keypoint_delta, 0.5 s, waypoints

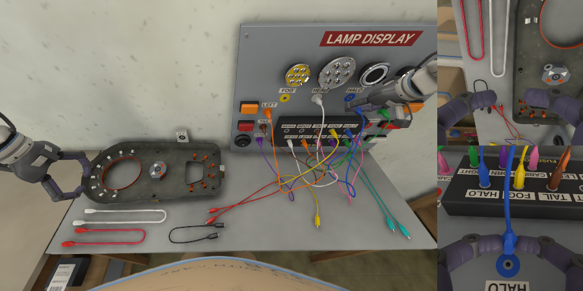R 433 336 422, -1 84 54, -100 0 -1, 9, tips 0 -14 129, 0 12 130. L -349 401 203, 29 96 4, -13 0 99, 26, tips 0 22 130, 0 -21 131. Base. Head 0 50. Camera 1472, 0 77 64, 100 0 0

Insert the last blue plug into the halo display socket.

R498494518491498503510498503t500508495i500489494 L500500500499500504500500495t500500500i500500500 B500500500
